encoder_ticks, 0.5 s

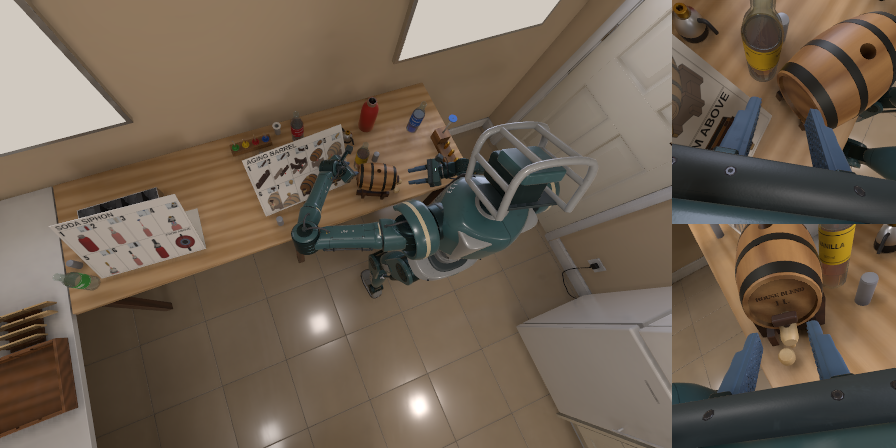R joints 22 51 -66 129 -145 30 6, 322 -16 142, 34 79 -51, 92 -40 -1, 46. L joints 67 73 -87 112 -76 44 -46, 426 229 177, 20 -59 -78, -95 -32 -1, 45. Torso joints 487. Base. Camera -90 590 1380, 25 -17 -95, -36 -93 7
2294,2624,1301,3517,399,2388,2112,46,2815,2884,1059,3318,1185,2554,1523,45,487,0,0,2048

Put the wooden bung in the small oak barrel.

2244,2616,1241,3406,377,2292,2036,46,2815,2884,1059,3318,1185,2554,1523,45,487,0,0,2048
